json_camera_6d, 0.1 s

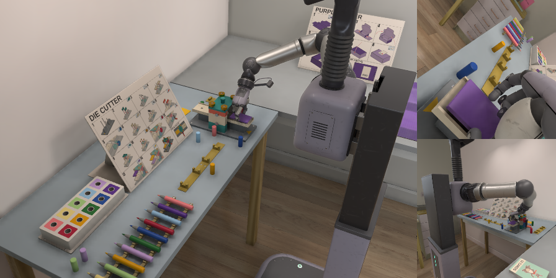R 125 -82 1710, -4 84 53, -46 46 -76, 27, tips 13 13 91, 13 67 92, 5 37 53, -8 36 47. Base. Camera 1007, 0 -81 -59
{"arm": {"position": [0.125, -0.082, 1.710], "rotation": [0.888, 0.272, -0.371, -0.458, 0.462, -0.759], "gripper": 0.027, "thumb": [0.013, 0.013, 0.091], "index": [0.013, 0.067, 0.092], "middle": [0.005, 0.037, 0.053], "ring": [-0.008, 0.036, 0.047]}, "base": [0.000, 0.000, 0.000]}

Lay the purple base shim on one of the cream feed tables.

{"arm": {"position": [0.125, -0.076, 1.714], "rotation": [0.888, 0.272, -0.371, -0.458, 0.462, -0.759], "gripper": 0.012, "thumb": [0.013, 0.019, 0.089], "index": [0.014, 0.058, 0.090], "middle": [0.005, 0.037, 0.053], "ring": [-0.008, 0.036, 0.047]}, "base": [0.000, 0.000, 0.000]}
